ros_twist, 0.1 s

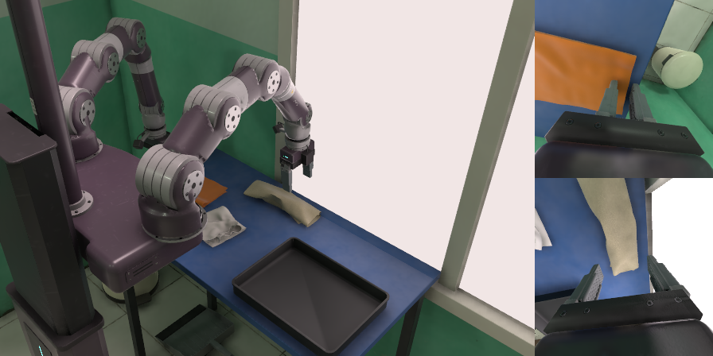R 573 -80 114, 7 0 -100, 100 1 7, 78. L 423 372 14, 1 -6 -100, -9 99 -6, 24. Base. Camera -444 -913 1041, 60 56 -58, 69 -72 1

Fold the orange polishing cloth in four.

right_twist: {linear: {x: 0.000, y: 0.000, z: 0.000}, angular: {x: 0.00, y: 0.00, z: 0.00}}
right_gripper: {position: 0.078}
left_twist: {linear: {x: -0.007, y: -0.008, z: 0.010}, angular: {x: 0.00, y: 0.00, z: 0.00}}
left_gripper: {position: 0.020}
cmd_vel: {linear: {x: 0.000, y: 0.000}, angular: {z: 0.00}}
